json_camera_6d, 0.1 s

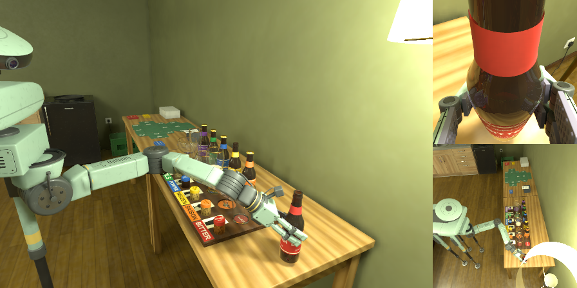R 238 261 750, 80 58 14, -7 32 -94, 57. Base. Camera 602, 2 -95 -33
{"arm": {"position": [0.238, 0.261, 0.750], "rotation": [0.593, -0.748, -0.298, -0.070, 0.321, -0.944], "gripper": 0.057}, "base": [0.000, 0.000, 0.000]}

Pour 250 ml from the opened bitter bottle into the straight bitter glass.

{"arm": {"position": [0.237, 0.249, 0.745], "rotation": [0.590, -0.750, -0.299, -0.071, 0.321, -0.945], "gripper": 0.048}, "base": [0.000, 0.000, 0.000]}
